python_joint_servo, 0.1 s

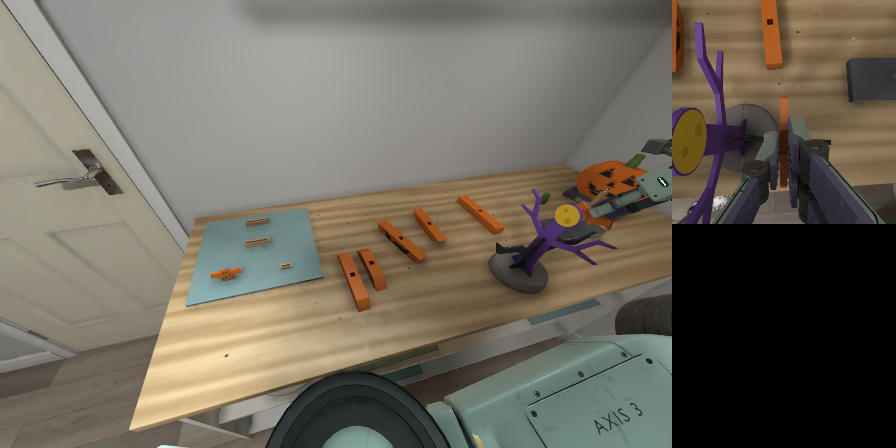R joints 68 104 -74 35 -76 96 -50, 742 -485 228, 37 15 -92, 38 -93 0, 5. Torso joints 614. Base. Head 12 43. Camera 237 17 549, 71 16 -68, 21 -98 0
arm.servo_j([1.195, 1.813, -1.285, 0.611, -1.331, 1.677, -0.873])
arm.gripper.move(0.005)
torso.move(0.614)
base.move(0.000, 0.000, 0.000)
head.move(0.214, 0.751)

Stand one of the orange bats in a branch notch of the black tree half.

arm.servo_j([1.244, 1.756, -1.296, 0.706, -1.344, 1.616, -0.828])
arm.gripper.move(0.000)
head.move(0.217, 0.751)
